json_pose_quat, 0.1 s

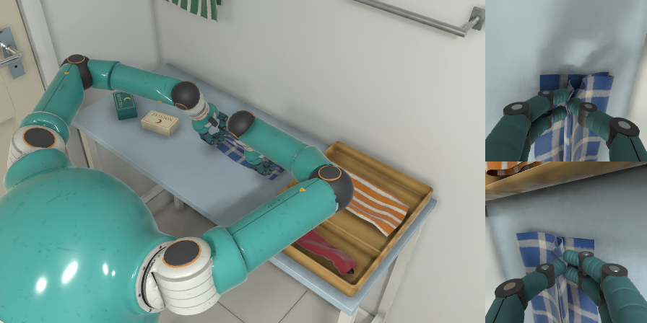R 603 -21 30, 49 -1 -87, -87 0 -49, 0, tips 0 -10 146, 12 4 147, -12 4 147. L 602 169 31, 50 0 -87, 87 0 50, 0, tips 0 11 145, 12 -4 146, -12 -5 146. Base. Camera -205 -614 966, 56 48 -68, 66 -75 1
{"right": {"position": [0.603, -0.021, 0.030], "rotation": [0.176, -0.683, 0.686, -0.181], "gripper": 0.000, "thumb": [0.000, -0.010, 0.146], "index": [0.012, 0.004, 0.147], "middle": [-0.012, 0.004, 0.147]}, "left": {"position": [0.602, 0.169, 0.031], "rotation": [0.184, 0.685, 0.681, 0.181], "gripper": 0.000, "thumb": [0.000, 0.011, 0.145], "index": [0.012, -0.004, 0.146], "middle": [-0.012, -0.005, 0.146]}, "base": [0.000, 0.000, 0.000]}

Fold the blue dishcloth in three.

{"right": {"position": [0.602, -0.021, 0.031], "rotation": [0.175, -0.683, 0.686, -0.180], "thumb": [0.000, -0.007, 0.143], "index": [0.012, 0.005, 0.145], "middle": [-0.012, 0.005, 0.144]}, "left": {"position": [0.602, 0.169, 0.032], "thumb": [0.000, 0.010, 0.143], "index": [0.012, -0.007, 0.145], "middle": [-0.012, -0.007, 0.145]}}
